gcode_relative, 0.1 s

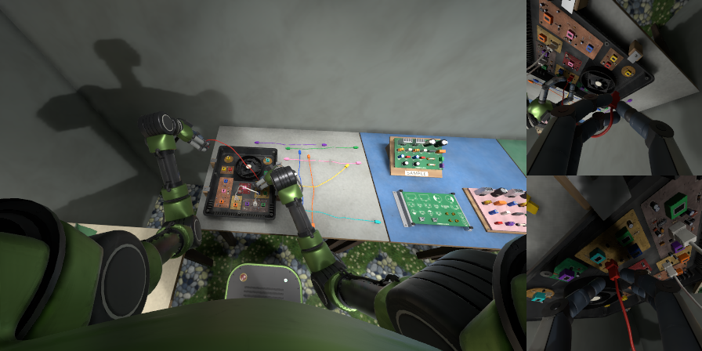R 517 46 59, 16 56 -81, -85 50 17, 27, tips 0 -21 145, 12 16 147, -12 31 147. L 603 277 198, 18 -51 -84, 85 51 -13, 0, tips 0 10 147, 12 -11 144, -12 2 139. Base. Camera 102 6 792, 52 3 -85, 6 -100 0

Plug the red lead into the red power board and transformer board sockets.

T1 G91 G1 X-0.1 Y-13.4 Z23.9 A-1.0 B0.2 C0.5 S27.1
T2 G91 G1 X-0.8 Y-1.6 Z-3.6
